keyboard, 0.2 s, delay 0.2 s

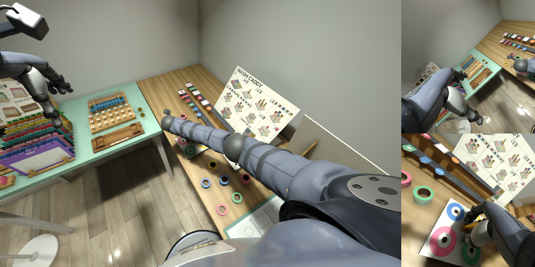R -42 685 494, 1 100 0, 89 0 45, 29, tips 14 25 125, 24 68 125, 6 68 125, -10 40 62, -22 40 56. L -307 233 264, 0 100 0, 34 0 -94, 96, tips 15 12 123, 21 -106 124, 4 -106 125, -13 -107 122, -28 -104 102. Base. Head -20 52. Camera 728, 0 79 61, 100 0 0

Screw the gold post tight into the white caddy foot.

R> f1 q22 ring 0 0 1 little 0 0 2
